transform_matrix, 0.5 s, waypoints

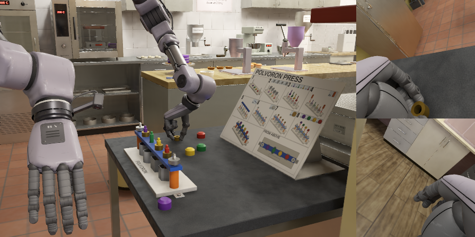R 620 58 124, 0 0 -100, 100 0 0, 96, tips 15 -12 123, 26 105 124, 5 106 125, -16 106 122, -40 102 103. L 38 468 19, 0 0 -100, 77 64 0, 15, tips 15 -31 124, 22 -62 125, 5 -60 125, -12 -41 57, -27 -38 53. Base. Camera 1144 37 397, -90 35 -25, 37 93 0
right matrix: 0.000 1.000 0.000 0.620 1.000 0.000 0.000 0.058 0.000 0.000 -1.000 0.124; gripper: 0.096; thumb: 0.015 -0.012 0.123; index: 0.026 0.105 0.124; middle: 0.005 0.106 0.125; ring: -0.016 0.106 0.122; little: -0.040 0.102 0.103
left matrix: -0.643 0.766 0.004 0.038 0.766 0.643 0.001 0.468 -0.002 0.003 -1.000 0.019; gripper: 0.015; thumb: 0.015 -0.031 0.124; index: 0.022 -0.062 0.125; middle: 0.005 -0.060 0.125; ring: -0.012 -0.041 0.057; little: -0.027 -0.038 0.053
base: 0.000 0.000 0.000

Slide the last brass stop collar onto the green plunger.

right matrix: 0.000 1.000 0.000 0.620 1.000 0.000 0.000 0.059 0.000 0.000 -1.000 0.124
left matrix: -0.722 0.692 0.001 0.094 0.692 0.722 -0.002 0.421 -0.002 -0.001 -1.000 0.091; gripper: 0.000; thumb: 0.017 -0.051 0.118; index: 0.021 -0.051 0.122; middle: 0.005 -0.051 0.121; ring: -0.012 -0.043 0.055; little: -0.027 -0.040 0.051
